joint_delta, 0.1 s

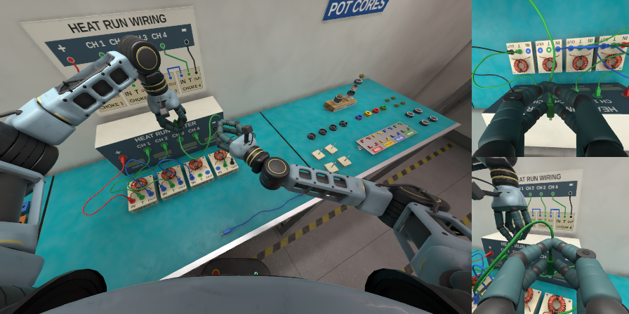R joints 48 39 -77 121 148 36 -6, 509 44 280, 76 64 2, 64 -76 3, 0, tips 19 -2 131, 19 7 132, -19 11 130, -19 -11 130. L joints 84 42 -72 85 86 -100 -26, 539 204 262, 2 -7 -100, -36 93 -7, 0, tips 18 1 130, 19 -7 132, -19 -11 130, -19 11 130. Torso joints 737. Base. Head 0 53. Camera 129 0 629, 60 0 -80, 0 -100 0

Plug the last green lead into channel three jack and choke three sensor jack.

R381453485448316503558500t500537467i500451442m500453451r500547451 L482480499484491535496500t500465468i500549445m500547451r500452451 E500500
